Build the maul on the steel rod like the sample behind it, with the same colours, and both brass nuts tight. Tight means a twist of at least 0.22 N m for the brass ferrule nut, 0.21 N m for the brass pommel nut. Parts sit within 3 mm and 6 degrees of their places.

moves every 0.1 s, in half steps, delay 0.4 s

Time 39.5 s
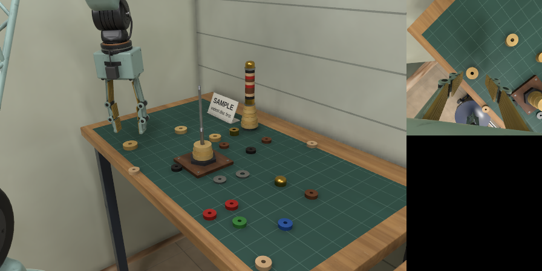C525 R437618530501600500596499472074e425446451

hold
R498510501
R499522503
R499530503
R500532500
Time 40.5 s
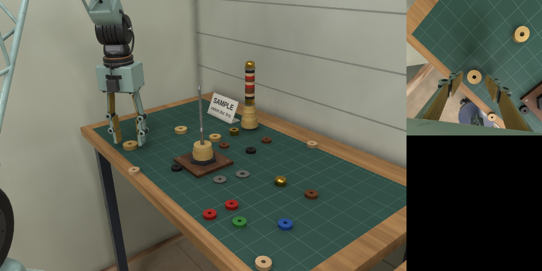C525 R437626530500600499596500471074e427451457

R500500500500500500460
hold
hold
hold
hold
hold
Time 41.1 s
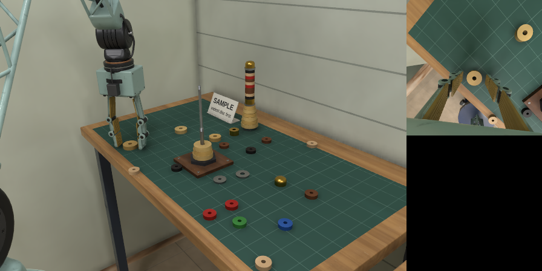C525 R437627530500600500596500471074e427451457

hold
hold
hold
hold
R500486500
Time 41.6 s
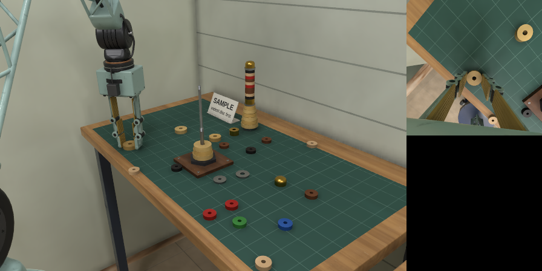C525 R437627530500600500596500471046e427451457

R502470499500502500500
R510442493500504500500
R522422490500506500500
R539414480500508500500
R556420472498508501500
R566422466498506501500
R567424465498506501500
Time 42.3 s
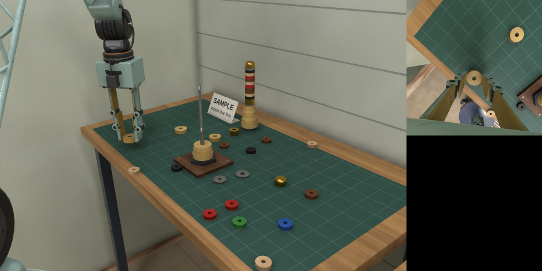C525 R439616529500600501595500468046e427445449

R567424465497508499500
R568424467497508497500
R567424465497506497500
R567424465497506497500
R567424465497508499500
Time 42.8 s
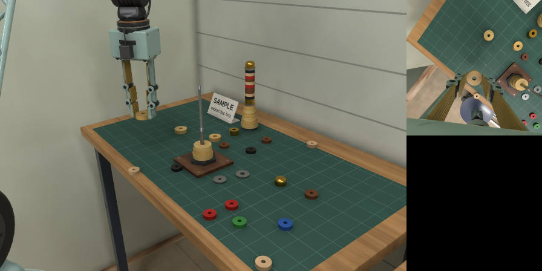C525 R456594520499600501592502462046e433434431

R570426466497508499500
R577436461497506497500
R582446458497508497500
R584468457497508497500
R578488460497506497500
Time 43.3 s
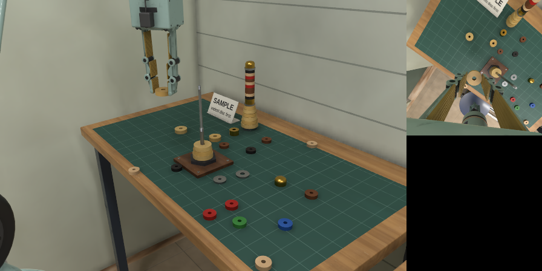C525 R477571509499600501589502455046e438427416

R559500471498504496500
R537504481498502496500
R518504492498502496500
hold
hold
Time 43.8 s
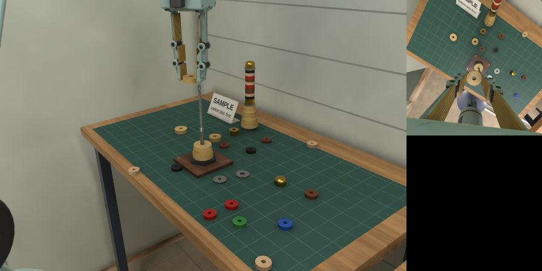C525 R495565500498600501587502450046e444426408

hold
R498508501
R500518500
R500530500
R500540500
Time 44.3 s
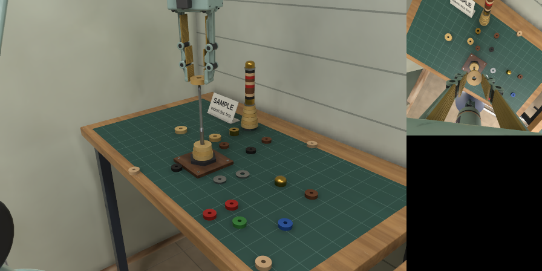C525 R497565499500600500586500449046e444426408

R500560500
R500578500
R500588500
R500586500
R500572500
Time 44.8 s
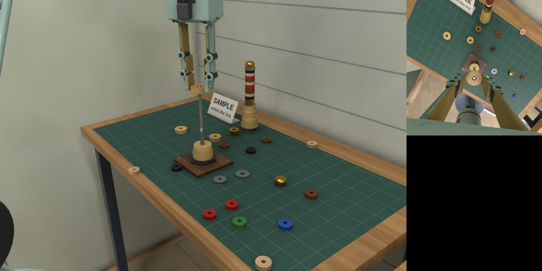C525 R497575499500600500586500449046e447428413

R500554500
R499534498
R500526500
R500534500
R500548500
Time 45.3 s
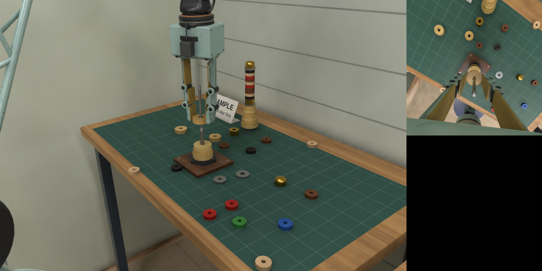C525 R497597499500600500586500449046e453434422

R500550500
R500542500
R500530500
R500516500
hold
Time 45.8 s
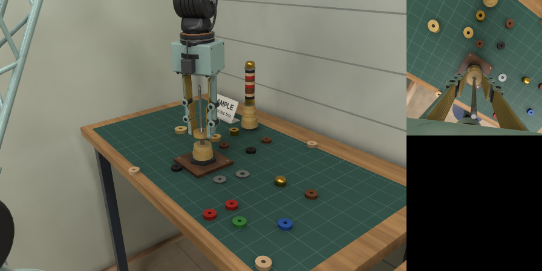C525 R497607499500600500586500449046e456438428

R500502500500500500523
hold
hold
hold
hold
